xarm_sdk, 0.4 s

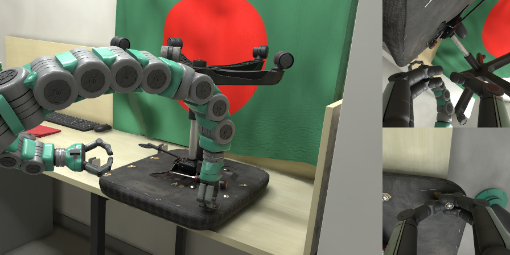R 657 -583 72, 0 0 -100, -100 3 0, 0, tips 0 -4 129, 12 -4 128, -12 0 130. L 681 -235 152, 58 -82 1, 58 42 70, 11, tips 0 15 130, 12 -13 131, -12 -14 131. Camera -406 -931 591, 90 36 -25, 39 -92 7
right.set_servo_cartesian([657.3, -582.7, 71.8, -180.0, 0.2, -91.6])
right.set_gripper_position(0)
right.move_thumb(0.0, -4.5, 128.9)
right.move_index(11.5, -3.8, 128.3)
right.move_middle(-11.5, 0.4, 129.9)
left.set_servo_cartesian([680.7, -235.0, 152.3, 89.5, 45.7, 34.9])
left.set_gripper_position(74)
left.move_thumb(0.0, 14.7, 129.7)
left.move_index(11.5, -13.3, 130.5)
left.move_middle(-11.5, -13.5, 131.0)

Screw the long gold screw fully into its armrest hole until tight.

right.set_servo_cartesian([657.2, -582.6, 71.8, -179.9, 0.2, -91.8])
right.move_thumb(0.0, -0.5, 125.9)
right.move_index(11.5, -0.8, 128.3)
right.move_middle(-11.5, -0.6, 127.9)
left.set_servo_cartesian([680.6, -234.9, 152.4, 89.5, 45.7, 34.9])
left.set_gripper_position(73)
left.move_thumb(0.0, 14.8, 129.7)
left.move_index(11.5, -13.6, 130.7)
left.move_middle(-11.5, -13.6, 130.9)
